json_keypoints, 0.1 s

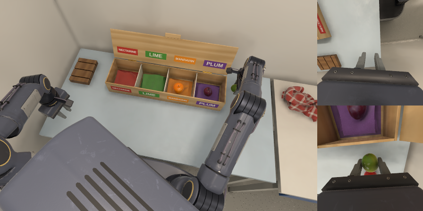R 653 -374 85, 5 0 -100, 100 0 5, 46. L 281 401 242, 0 -1 -100, -98 20 0, 26. Base. Camera 37 -58 1003, 42 8 -90, 19 -98 0
{"right": {"points": [647.5, -374.8, 204.8, 620.2, -374.4, 83.4, 685.8, -374.6, 86.5]}, "left": {"points": [281.4, 401.7, 362.4, 259.0, 405.6, 242.3, 303.9, 396.3, 242.4]}, "base": [0.0, 0.0, 0.000]}

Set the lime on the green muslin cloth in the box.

{"right": {"points": [644.6, -372.0, 229.0, 618.4, -371.6, 107.7, 681.4, -371.7, 110.5]}, "left": {"points": [281.4, 402.1, 362.3, 259.0, 405.9, 242.2, 303.9, 396.5, 242.3]}, "base": [0.0, 0.1, 0.000]}
